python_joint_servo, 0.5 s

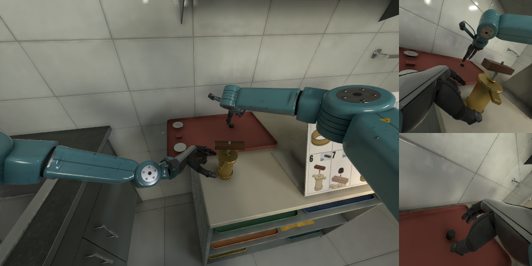R joints 105 27 -108 69 50 -77 115, 716 -277 71, 28 -2 -96, 51 -84 16, 59, tips 15 5 125, 23 79 125, 6 80 126. L joints 102 19 -124 103 143 24 23, 484 -115 56, -22 -88 -42, -97 25 -1, 52, tips 15 -1 124, 15 -93 125, 6 -43 74. Torso joints 231. Base. Head -10 40. Camera 184 -15 454, 75 -13 -64, -17 -98 0
right.servo_j([1.832, 0.463, -1.878, 1.205, 0.867, -1.352, 2.005])
right.gripper.move(0.059)
right.move_thumb(0.015, 0.005, 0.125)
right.move_index(0.023, 0.079, 0.125)
right.move_middle(0.006, 0.080, 0.126)
left.servo_j([1.788, 0.333, -2.168, 1.804, 2.495, 0.414, 0.408])
left.gripper.move(0.052)
left.move_thumb(0.015, -0.001, 0.124)
left.move_index(0.015, -0.093, 0.125)
left.move_middle(0.006, -0.043, 0.074)
torso.move(0.231)
base.move(0.000, 0.000, 0.000)
head.move(-0.175, 0.699)

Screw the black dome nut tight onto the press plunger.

right.servo_j([1.772, 0.318, -1.833, 0.858, 1.012, -1.323, 1.728])
right.gripper.move(0.041)
right.move_thumb(0.015, 0.017, 0.124)
right.move_index(0.023, 0.073, 0.125)
right.move_middle(0.006, 0.073, 0.125)
left.move_middle(0.006, -0.043, 0.075)
